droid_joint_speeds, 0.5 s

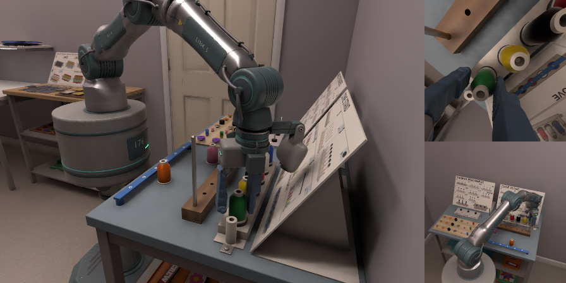R joints 30 61 61 0 59 35, 649 -360 63, -1 0 -100, 91 42 -1, 46. Torso joints 236. Base. Camera 716 -834 395, -27 89 -37, 95 30 1

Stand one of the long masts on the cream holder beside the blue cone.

[-0.01, -0.14, -0.04, 0.00, 0.17, 0.00, 0.49, 0.000, 0.000, 0.000, 0.000]
